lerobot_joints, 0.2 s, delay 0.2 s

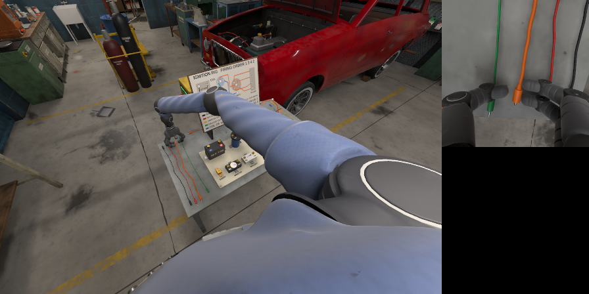R joints 74 5 -106 43 -66 1 35, 938 -33 822, 0 0 -100, -10 100 0, 22, tips 0 -24 159, 15 21 160, -15 21 160. Torso joints 915. Base. Camera 126 -35 1724, 55 -26 -79, -43 -90 0
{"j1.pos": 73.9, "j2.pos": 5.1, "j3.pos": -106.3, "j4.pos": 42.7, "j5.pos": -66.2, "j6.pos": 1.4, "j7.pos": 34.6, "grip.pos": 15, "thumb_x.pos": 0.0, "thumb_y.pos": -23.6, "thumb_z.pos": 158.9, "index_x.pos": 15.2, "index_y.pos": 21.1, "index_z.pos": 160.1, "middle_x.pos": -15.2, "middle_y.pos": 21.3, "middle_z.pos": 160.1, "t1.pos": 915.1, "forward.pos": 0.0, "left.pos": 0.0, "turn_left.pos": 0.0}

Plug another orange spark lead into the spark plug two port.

{"j1.pos": 73.7, "j2.pos": 4.9, "j3.pos": -106.1, "j4.pos": 42.9, "j5.pos": -66.3, "j6.pos": 1.2, "j7.pos": 35.0, "grip.pos": 6, "thumb_x.pos": 0.0, "thumb_y.pos": -18.4, "thumb_z.pos": 158.9, "index_x.pos": 15.2, "index_y.pos": 12.6, "index_z.pos": 159.9, "middle_x.pos": -15.2, "middle_y.pos": 12.9, "middle_z.pos": 159.8, "t1.pos": 914.8, "forward.pos": 0.0, "left.pos": 0.0, "turn_left.pos": 0.0}
